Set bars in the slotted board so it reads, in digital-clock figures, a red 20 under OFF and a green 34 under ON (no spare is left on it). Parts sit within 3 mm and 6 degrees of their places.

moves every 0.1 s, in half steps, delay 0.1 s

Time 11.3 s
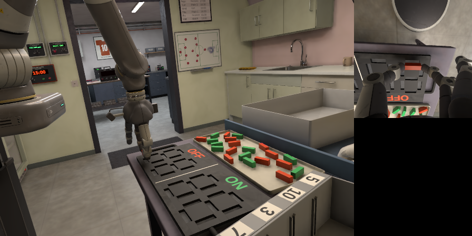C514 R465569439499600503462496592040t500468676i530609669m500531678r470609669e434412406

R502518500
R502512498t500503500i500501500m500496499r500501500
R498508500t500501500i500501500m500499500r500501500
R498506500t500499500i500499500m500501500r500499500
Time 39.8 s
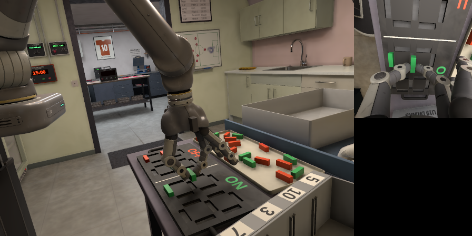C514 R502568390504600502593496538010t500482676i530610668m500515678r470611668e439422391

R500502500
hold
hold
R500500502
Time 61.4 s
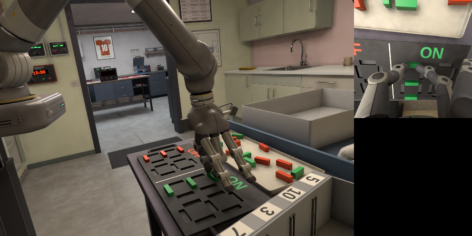C514 R517572398506600498538496407015t500479675i530622659m500517676r470625657e451427414

Rt500493501m500514504
R500506498499500506500t500483501m500524504
R500496498498502509500t500480501m500528504
R502496498497502507500t500488500m500526502
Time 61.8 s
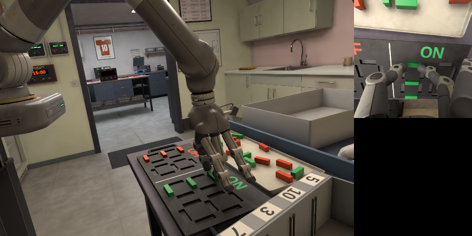C514 R517571398503600498538497407034t500470676i530622659m500527678r470625657e451428415

R500496500498500502500t500497499m500504499
Rt500502500m500493499
Rt500503500m500490499
hold
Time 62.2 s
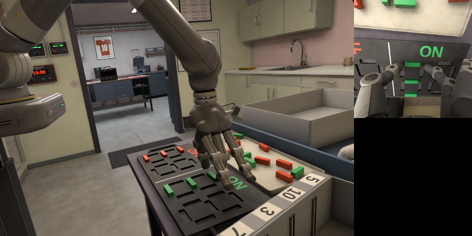C514 R517571398501600497537497407051t500463676i530622659m500538679r470625657e452428416

R500498500
R500488500
R500474500t500504500i500503498m500495500
R498452500t500512500m500488500
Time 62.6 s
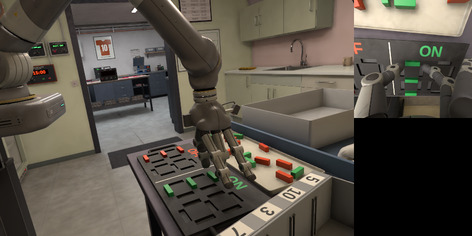C514 R517569398501600497537497407045t500465676i530622659m500533678r470625657e451428416

R502430500t500512500m500488500
R520418498502496498500t500502500m500498500
R544422496503494495500t500504499i500498502m500493498r500498502
R571448495503492493500t500504500i500501500m500496500r500500499
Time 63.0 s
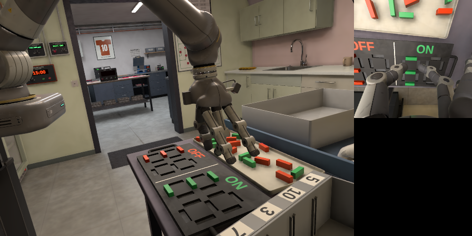C514 R520553397503600497539496408027t500474676i530624657m500524678r470625657e445421417

R591474494504490491500t500503499i500500501m500495499r500499500
R599492495506488490500t500506498i500497503m500492497r500496504
R601500492506488489500t500501500i500500499m500499500r500501499
R601502492506488489500t500503499i500499501m500496499r500499501
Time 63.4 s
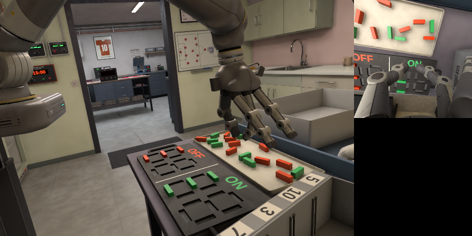C514 R540548396509600501546497411014t500479675i530623659m500516676r470622659e450426414

R601504494506488489500t500500501i500502498m500503502r500503498
R601510492506488489500t500501500i500501500m500498500r500501499
R594522491508488488500t500500501i500501499m500503501r500502499
R576550493508490488500m500502501
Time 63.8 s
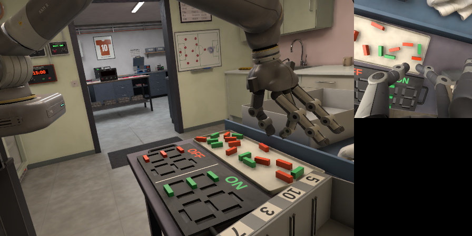C514 R562549395516598507554497416014t500479675i530625657m500516677r470624658e460441409

R552576495506492489500i500501499
R526582498i500503497
R508570500
R500548500
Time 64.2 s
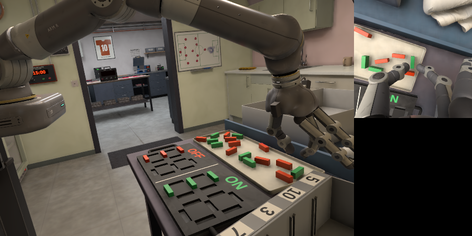C514 R572564394520597511558497418016t500479676i530622659m500518678r470625657e467459404

R500530500
R500514500i500504496
R500506500
hold
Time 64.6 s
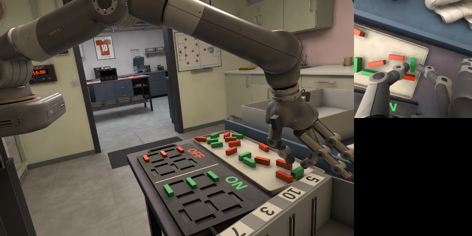C514 R572570394521597511558497418016t500479676i530622659m500518678r470625657e468463404

hold
hold
R498518500
R498536498
R500532498
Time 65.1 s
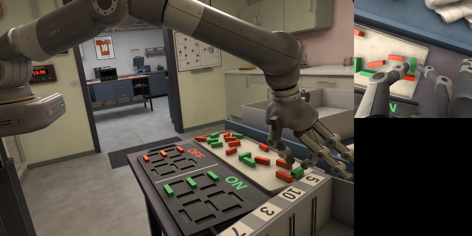C514 R572571394521597511558497418016t500479676i530622659m500518678r470625657e468464404

R502514500t500504500i500503497m500496500
Rt500505500m500495500
Rm500495500
Rt500501500i500503497m500498499
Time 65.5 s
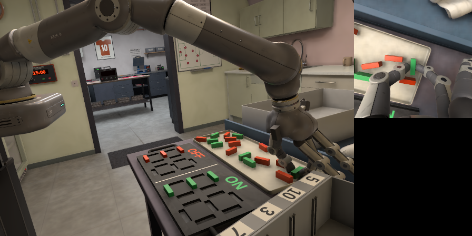C514 R572576394521597511558497418012t500481676i530622660m500516678r470625657e469467403

Rt500503498i500501499m500494497r500496503
Ri500498502r500493506
Rt500504499i500496503m500493498r500493506
R500496500i500496503m500494498r500492506
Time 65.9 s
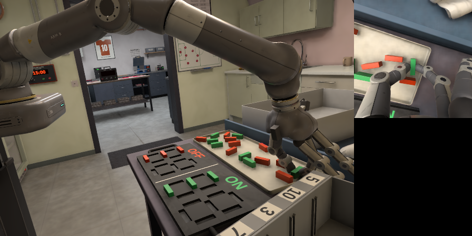C514 R572576394521597511558497418010t500482675i530620662m500515678r470621660e469467403

R500486500r500492506
R500474500r500493505
R500450500t500503499r500494504
R498428500
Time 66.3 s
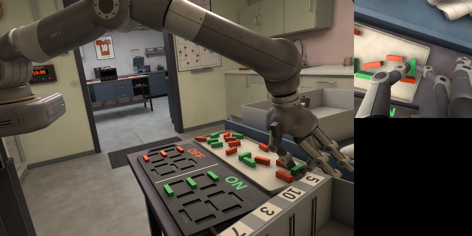C514 R572573394521597511557497418010t500482676i530612667m500515678r470612667e469465404

R489412498500502500500m500495499r500498501e479438496
R477406497500504500500
R452418494500506500500r500501499
R429440493500508502500m500495498
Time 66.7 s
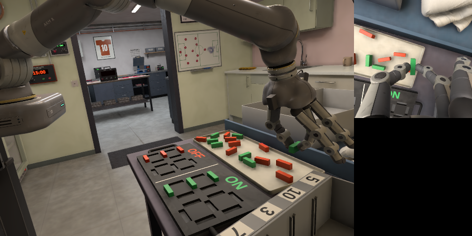C514 R569555393522597511556496417010t500482676i530612668m500515679r470608669e464451404

R410468491500508502500
R401490487500510502500
R397498488500510502500
R399498489500508502500
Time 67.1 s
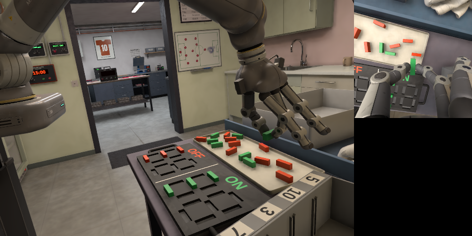C514 R551546391523597509550496414010t500482676i530612668m500515678r470609668e451430404

R399500487500508502500
R399504487500510502500
R401512489500510502500
R408528492500510502500
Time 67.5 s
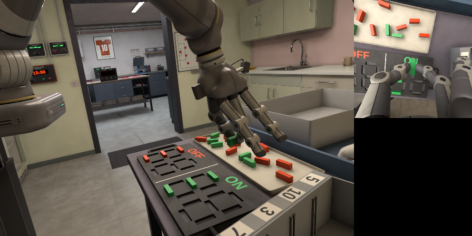C514 R528546389524597507544496410010t500482676i530612668m500515678r470610668e438416403

R431556493500508502500
R456578495500506502500
R479582496500504502500
R494568499
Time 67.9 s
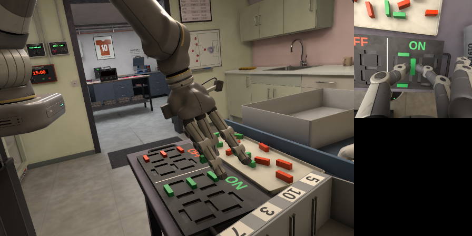C514 R512558387524597506538496408010t500482676i530612668m500515678r470610668e435415401

R498546500
R500526500
R500512500
hold
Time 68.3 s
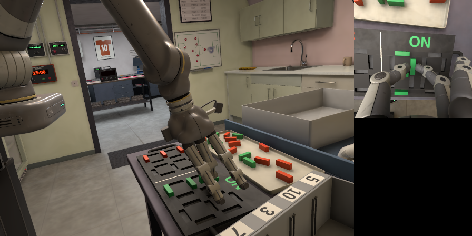C514 R511569387523597506538497407010t500482676i530612668m500515678r470610668e441421397

R500500500
hold
R500502500
hold
hold
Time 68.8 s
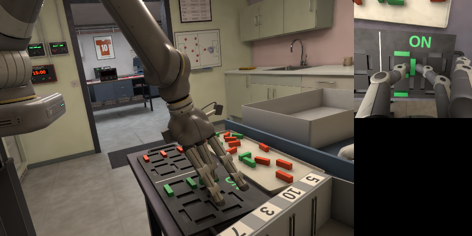C514 R511570387524597506537497407010t500482676i530612668m500515678r470610668e441421397

hold
R500508500500502500500
R500516500
R500516500
R500512500t500502499m500496499
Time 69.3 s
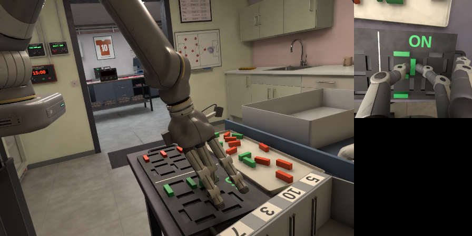C514 R512572387524597506537497407010t500482676i530612668m500515678r470610668e442422397

R500508500t500501500i500501499m500499500
R500506500t500499500i500501500m500501500
Rt500497500m500502500
R500500500498500502500t500496500i500502499m500503499
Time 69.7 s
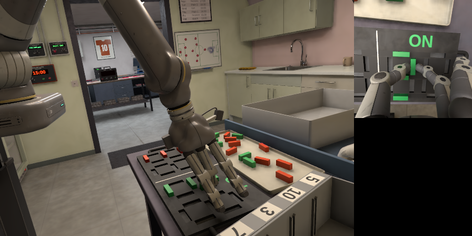C514 R512573387524597506537497407011t500482676i530610669m500516679r470610668e443423396

R504484499494500511500t500495500i500500501m500503499
R506468501492498518500i500498501
R504474501495498513500t500499500i500505496r500507496
R502490500497500505500r500511493
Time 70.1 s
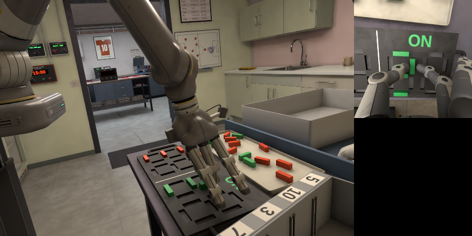C514 R512570387516599503537497407018t500478676i530611668m500519678r470610668e445423403

Ri500508494r500511492
Ri500512490r500507494
R500500500498500502500i500511491
R502498500495500515500r500503497
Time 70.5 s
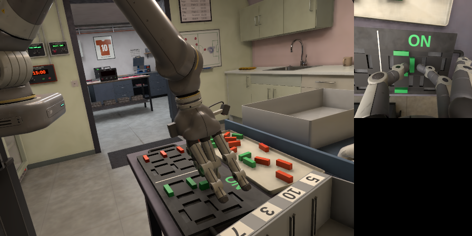C514 R512569387514599502537496407019t500478676i530614666m500520678r470621660e445422406

R504496501491508524500t500499500i500508493m500501500r500503497
R505498505494544518500i500504496r500503497e525520550
R500500502499582506500i500502498r500504496
R497498497500598498500
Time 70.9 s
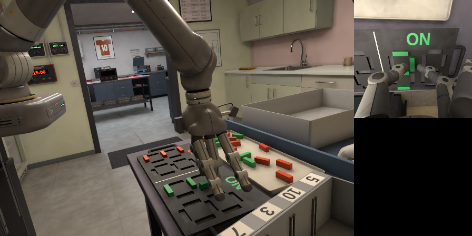C514 R513568387502600497524497403020t500478676i530624658m500520678r470622660e450426414

R500500500499602496500
R501500504501602496500r500503497
R500500502501600496500
R500500498502600498500
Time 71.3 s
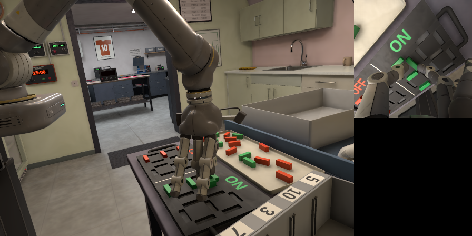C514 R513568387502600497448498414020t500477676i530625657m500521678r470621660e452428423

R500502500502594498500
R500510500501558504500r500503497
R500518500502518510500
R504518501
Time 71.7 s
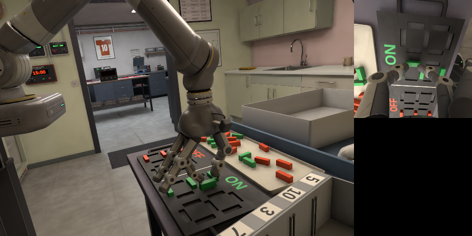C514 R512569387500600498407499462020t500477676i530625657m500521678r470620661e455432432

R505518503r500503497
R501516504
R500518502t500498501r500503497
R498518502r500503497
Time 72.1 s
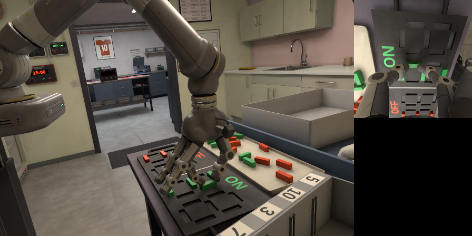C514 R513571387497600498407497463019t500478675i530625657m500521677r470619662e457435431

R496516501m500501501r500505496
R496506501t500496501m500504502r500505496
R496496501t500491501m500509502
R496494501t500488500m500512501r500504496
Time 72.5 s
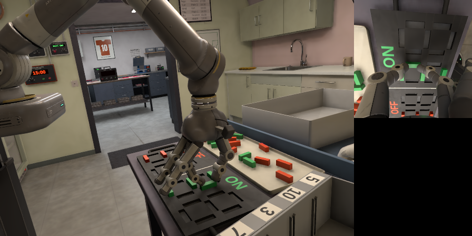C514 R513572387497600498407496463020t500477676i530625657m500520677r470620661e457435432

Rm500510501r500503497
Rm500506500r500503497
Rr500505496
R500498500m500501500
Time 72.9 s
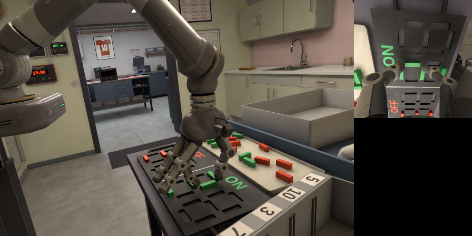C514 R512571387497600498407497463042t500466676i530625657m500532678r470621660e456435432

R500488500r500503497
R504480501t500504500m500496500
R529476510498498498500t500512500m500488500
R556478520493496497500m500488500
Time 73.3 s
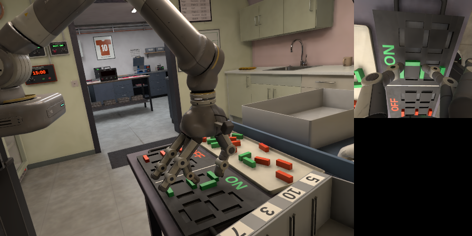C514 R513569387497600498407497463043t500466676i530625657m500532678r470625656e456433432

R577488532491494498500t500504500m500497500
R590498535491492496500t500503499i500498502m500494498r500498502e522540526
R594500535489492494500t500503500i500500499m500496500r500499501e524546523
R593500533489492494500t500502499i500499500m500496499
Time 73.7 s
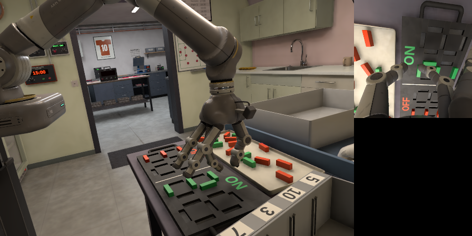C514 R529565393499600493409496459025t500475676i530625657m500523678r470625657e459439437

R592500537490492494500t500505499i500496503m500493498r500496504
R592502537490492492500t500502501i500502499m500499501r500501499
R591502533490492492500t500501500i500501500m500498500r500500499
R589504534490492492500t500504499i500496504m500493498r500498502
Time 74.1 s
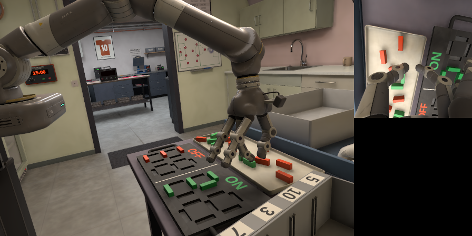C514 R549565401504599485411496454014t500479675i530623658m500516677r470623659e464452442

R580508529490494494500t500501501i500500499m500502501r500502499
R562514523493494495500t500500501
R538516512497496495500i500504496m500505502
R517516502i500503497
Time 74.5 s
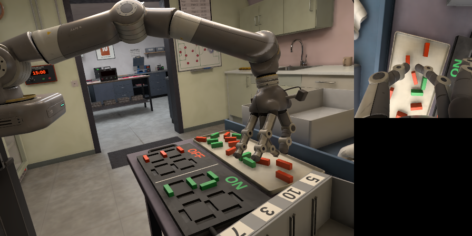C514 R567567407507597478414495450014t500480676i530620661m500517678r470624658e470469442

R506510501i500503497
R500508502r500502498
R500502500i500503497
Ri500503497
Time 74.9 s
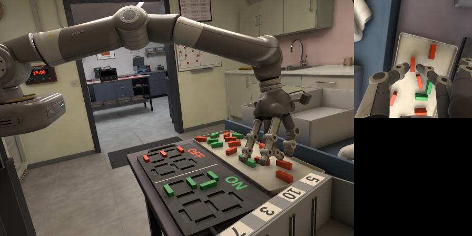C514 R569570408509597478414497449016t500479676i530619662m500518678r470623658e470472441

Ri500506494
hold
R500502500
R500518500
R500532498
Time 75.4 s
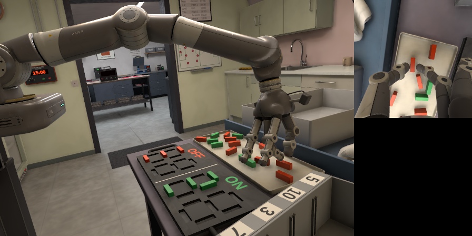C514 R569570408510597478414497449016t500479676i530619662m500518678r470623659e470472441

R500528498
R500514500t500504500m500496500r500502498
Rt500505500m500495500
Rt500505500m500495500
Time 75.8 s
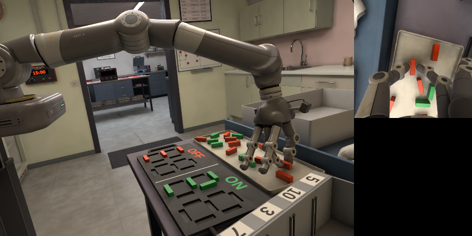C514 R569575408509597478414497449015t500480676i530619662m500518678r470623659e471475440

R500498500t500501499m500498499
Rt500503498i500503497m500493497r500500499
Ri500500499r500497503
Rt500505499i500498501r500496504
